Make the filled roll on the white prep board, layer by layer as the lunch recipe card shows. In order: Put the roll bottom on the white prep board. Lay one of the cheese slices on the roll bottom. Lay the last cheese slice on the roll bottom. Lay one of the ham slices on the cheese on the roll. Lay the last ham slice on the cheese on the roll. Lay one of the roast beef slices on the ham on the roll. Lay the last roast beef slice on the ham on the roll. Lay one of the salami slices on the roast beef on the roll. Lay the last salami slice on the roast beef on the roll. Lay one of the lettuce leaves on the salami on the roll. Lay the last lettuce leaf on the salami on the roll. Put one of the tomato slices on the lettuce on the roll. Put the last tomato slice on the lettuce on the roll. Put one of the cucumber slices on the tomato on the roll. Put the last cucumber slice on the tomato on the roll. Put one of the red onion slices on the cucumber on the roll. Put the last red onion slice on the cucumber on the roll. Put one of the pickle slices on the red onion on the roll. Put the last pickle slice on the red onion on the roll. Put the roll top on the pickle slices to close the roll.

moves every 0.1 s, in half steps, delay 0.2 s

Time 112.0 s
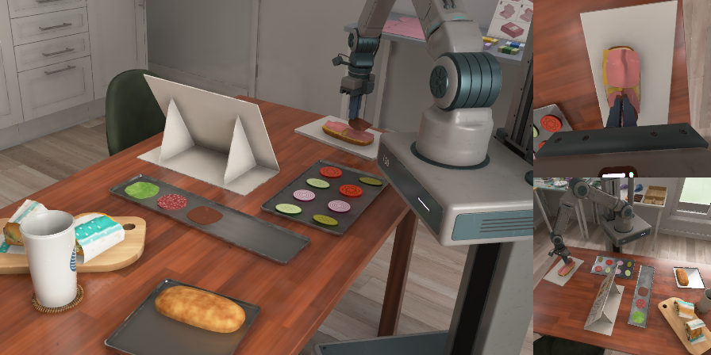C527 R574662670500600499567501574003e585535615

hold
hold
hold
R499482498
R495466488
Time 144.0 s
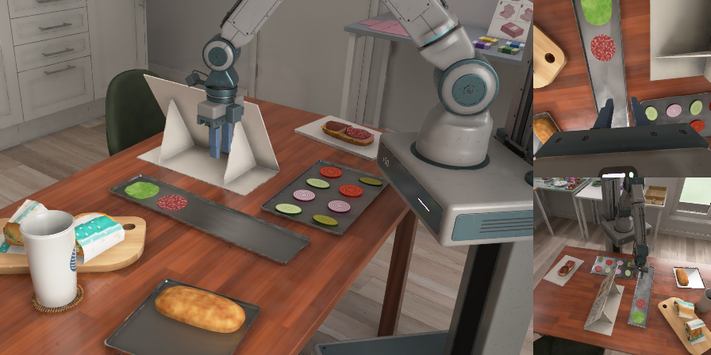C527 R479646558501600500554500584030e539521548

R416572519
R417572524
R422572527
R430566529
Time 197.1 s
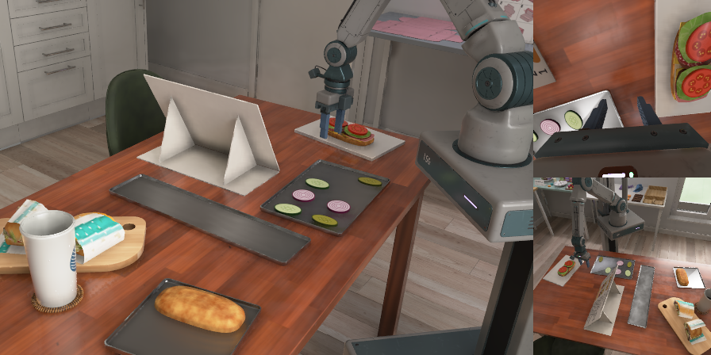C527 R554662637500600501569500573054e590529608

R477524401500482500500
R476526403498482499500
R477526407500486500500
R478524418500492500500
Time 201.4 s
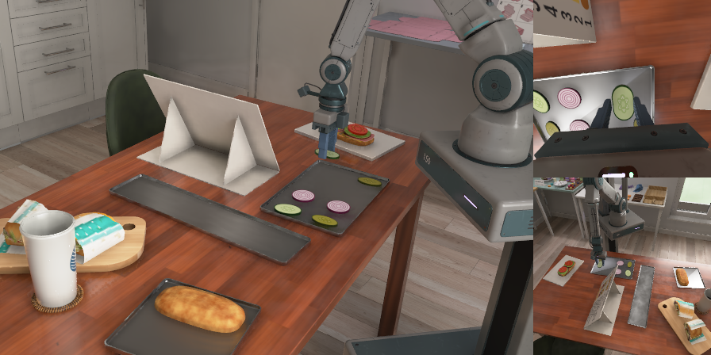C527 R548665608500600500551500586038e581525596

R545486595500508500500
R547488595500508500500
R547492595500510500500
R547498595500510500500
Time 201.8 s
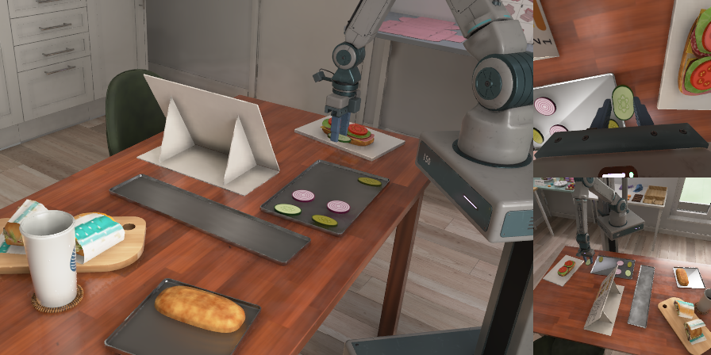C527 R558661628500600500558500582038e594525606

R547504597502510501500
R545508595502510501500
R543514588500508500500
R538522576500506500500
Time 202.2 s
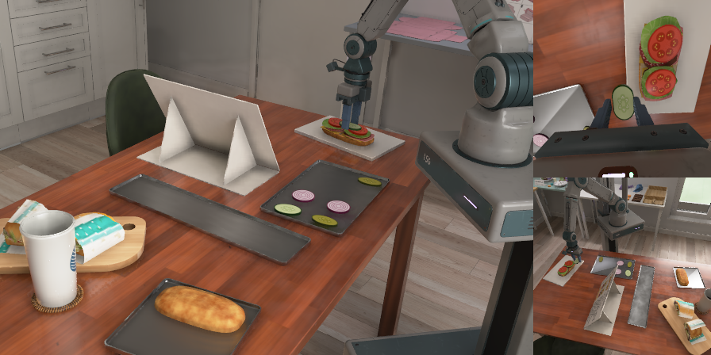C527 R570660651500600500564500577038e605530615

R524530550
R511534522
R501524504
R499512502500500500515
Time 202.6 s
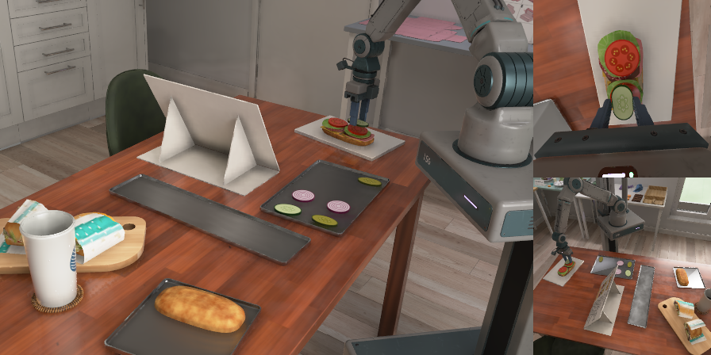C527 R577664667500600500567501574038e610538622

hold
R501502498
hold
hold
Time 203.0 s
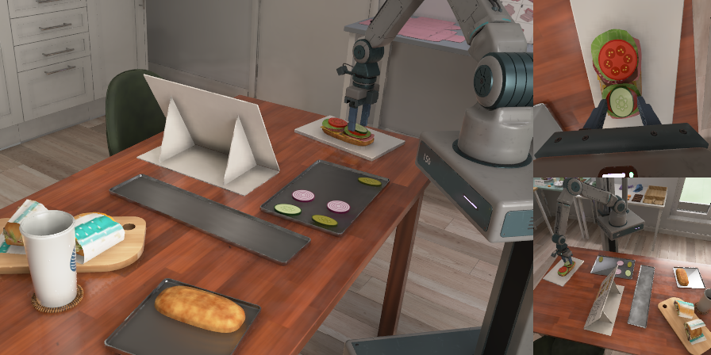C527 R578668668500600500567501574053e610540624

hold
R499480498
R493462488
R478460457502498501500e495460472
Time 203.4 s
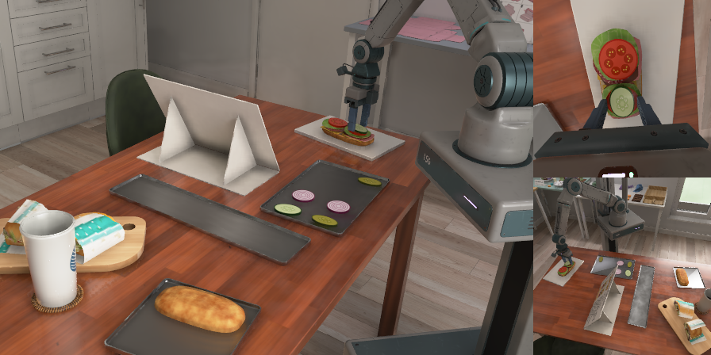C527 R578668667500600500567500574053e609540624

R462472426500496500494
R452484407500490500500
R448490401500486500492
R448496399501486498500
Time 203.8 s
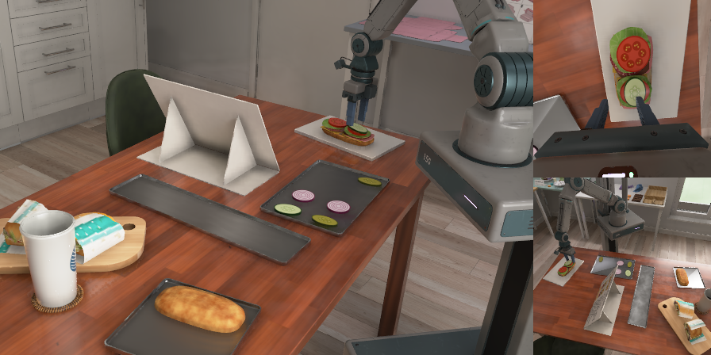C527 R573661659500600500566500575047e608533618

R449502397501486498493
R449506397498484499500
R448506399498484499492
R448510399500484500500
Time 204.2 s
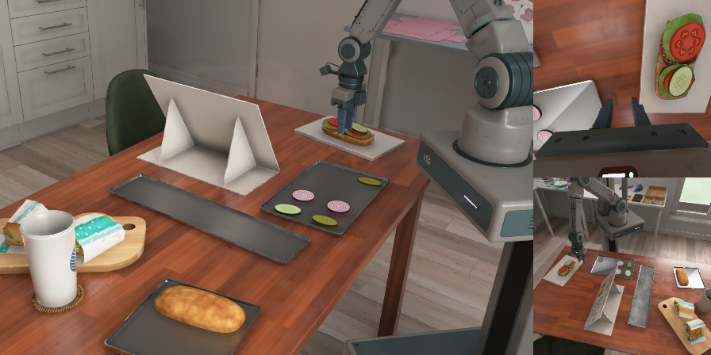C527 R562660638500600501558499581032e597526609

R449512397500486500492
R449512397500486500500
R450512400500484500500
R450516400498484499500e446508453
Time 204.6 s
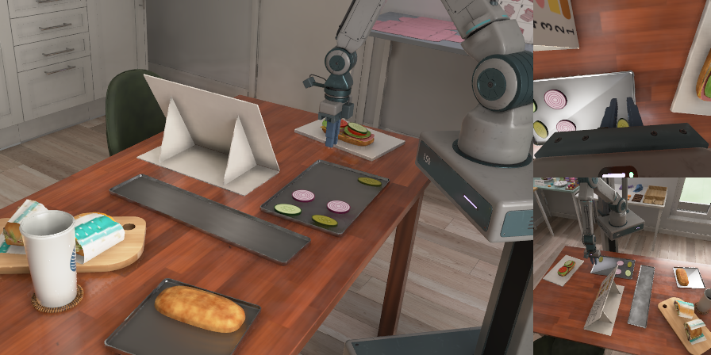C527 R551662616500600501549499587016e585525599

R448518399498486499500e446512453
R448518399500486500500
R448518399500484500500
R450520400499484502500
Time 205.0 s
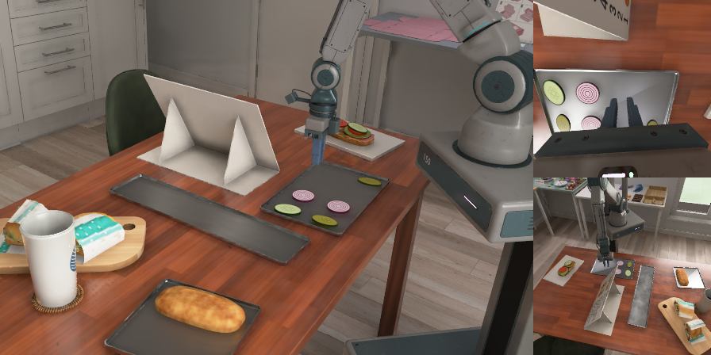C527 R540665595500600500539500592016e573526588

R452520402499486502500
R453520405500490500500
R455520413500494500500
R468522440
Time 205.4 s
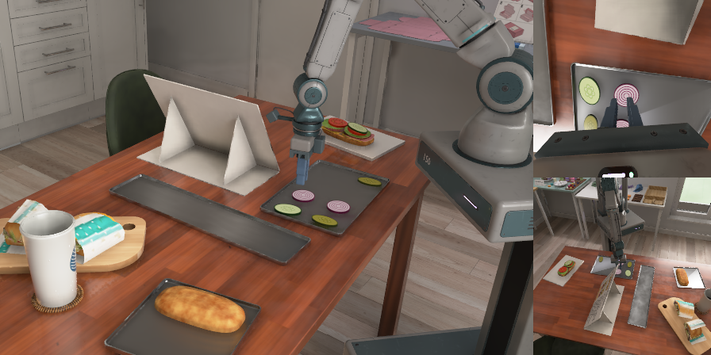C527 R529670574500600500528500596016e561529574

R484524469
R493518488
R497508495
hold
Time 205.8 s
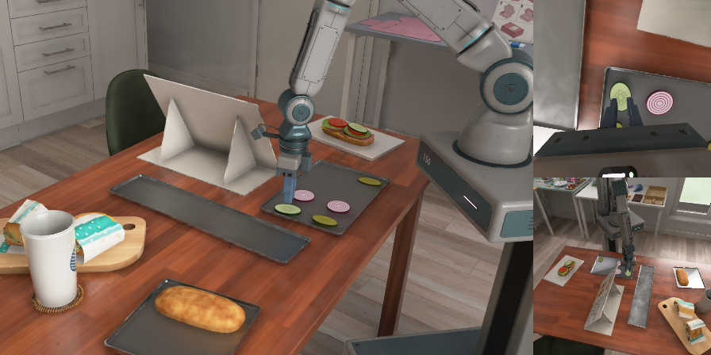C527 R522674560500600500525500597016e554534564

hold
hold
R500500500
R502506501
R502516501500498500500
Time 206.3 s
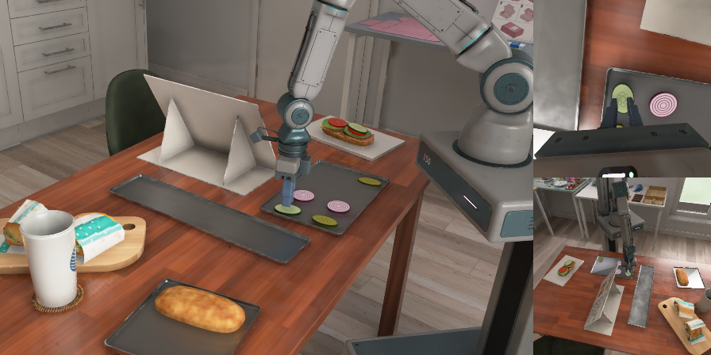C527 R521675560500600500525500597016e553535563

R502520501501496498500
R502516501
R500510500
hold
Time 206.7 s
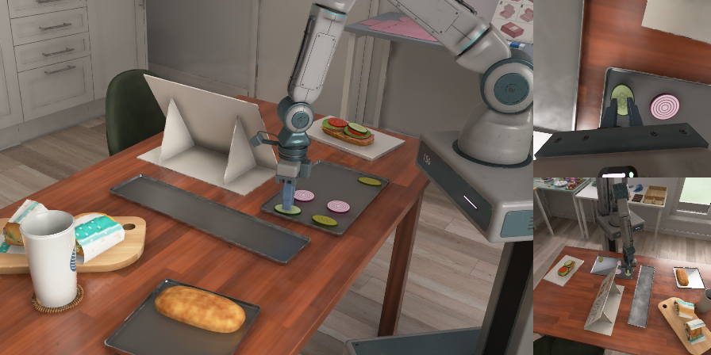C527 R521678560500600500524500597016e551537563

R503502503
R511502507
R518502509
R520502511
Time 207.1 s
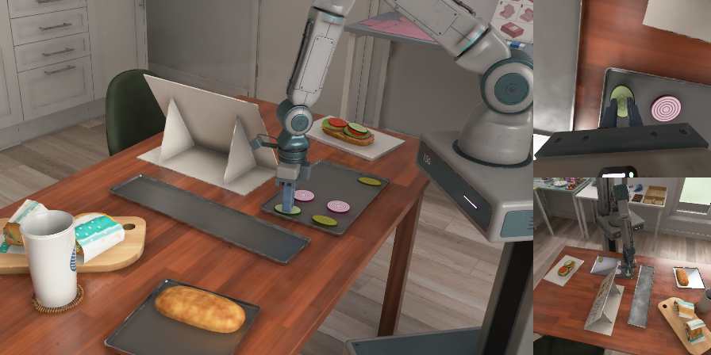C527 R522679560500600500524499597016e551538563

R516500508
R509496506
R501492502500500500538
R500488500
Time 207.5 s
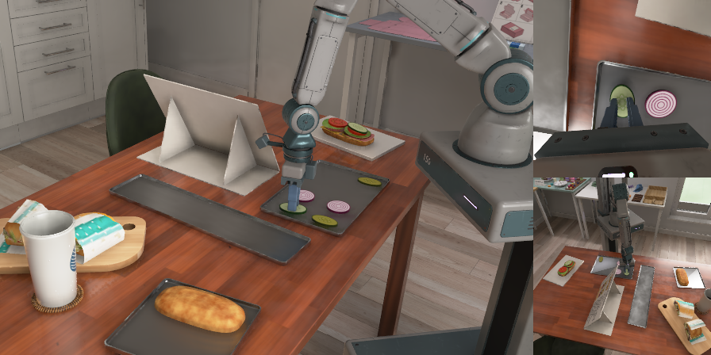C527 R525679562500600500524500597016e551537564

R500490500
hold
hold
R501500498
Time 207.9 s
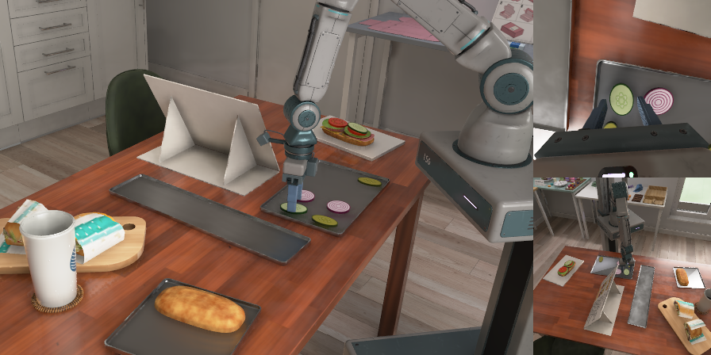C527 R525677562500600500524500597054e553535565

hold
hold
hold
R499508502500502500500
R499516502500504500500
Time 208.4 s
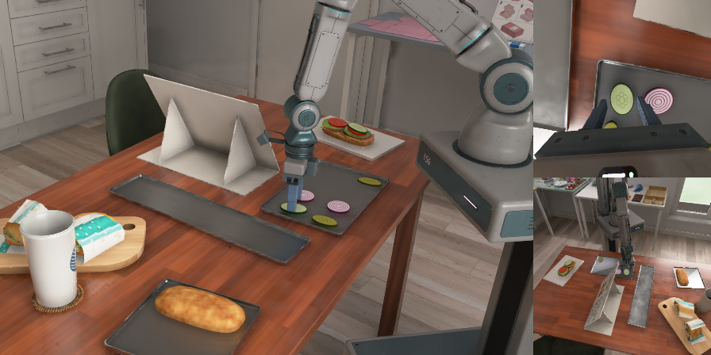C527 R525677562500600500524500597054e553535564

R500516500
R500510500
R502506501
hold
